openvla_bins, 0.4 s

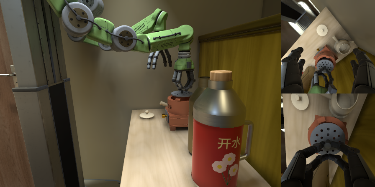R 217 -26 841, 5 97 24, 97 -10 24, 11, tips 19 -14 145, 18 13 145, -18 5 142, -18 -5 142. L 111 -157 949, 4 97 24, 71 -20 68, 126, tips 19 74 146, 18 -74 146, -18 -74 146, -18 74 146. Base. Camera 389, -4 -97 -24

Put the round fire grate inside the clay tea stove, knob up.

128 149 134 128 128 128 0 128 128 128 128 128 128 128 128 128 128 128 128 128 128 128 128 128 128 254 128 128 128 128 128 128 128 128 128 128 128 128 128 128 128
